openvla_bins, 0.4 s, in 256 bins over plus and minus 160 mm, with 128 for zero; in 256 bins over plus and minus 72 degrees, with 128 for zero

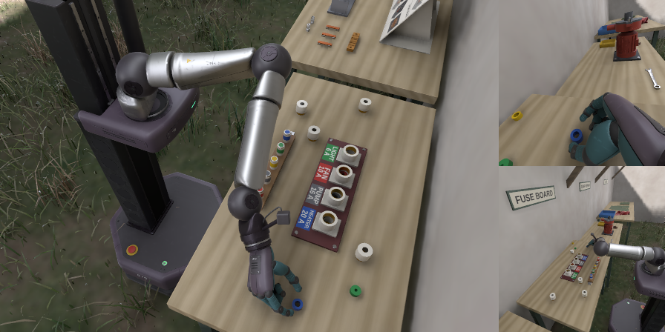R 96 293 805, 68 64 37, -39 73 -56, 25, tips 15 19 124, 15 75 125, 6 43 74, -10 40 66, -21 39 60. Base. Camera 848, 0 -61 -79

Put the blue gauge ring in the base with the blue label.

131 135 135 127 128 129 52 128 128 128 128 128 128 128 128 128 127 128 128 128 128 128 128 128 128
